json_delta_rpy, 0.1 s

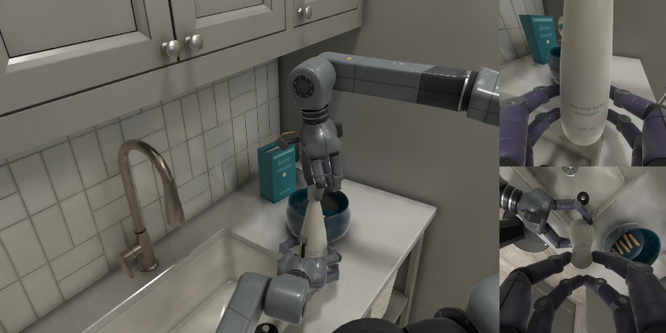R 634 144 1177, 0 -12 -99, 100 9 -1, 26, tips 22 -24 175, 22 21 175, -22 7 175, -22 -6 175. L 624 172 985, 86 -38 -34, -41 -91 0, 65, tips 22 44 175, 22 -40 175, -22 -44 176, -22 47 176. Camera -150 356 1678, 88 -4 -48, -9 -99 -7

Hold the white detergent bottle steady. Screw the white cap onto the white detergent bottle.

{"right": {"position": {"x": -1.1, "y": -0.2, "z": 0.7}, "rotation": {"roll": 0.0, "pitch": -0.2, "yaw": -3.0}, "grip": 0.07, "thumb": {"thumb_x": -0.1, "thumb_y": 3.1, "thumb_z": -2.0}, "index": {"index_x": 0.0, "index_y": -3.4, "index_z": -2.5}, "middle": {"middle_x": 0.0, "middle_y": -3.6, "middle_z": -3.5}, "ring": {"ring_x": 0.0, "ring_y": 3.6, "ring_z": -3.5}}, "left": {"grip": 0.33}}
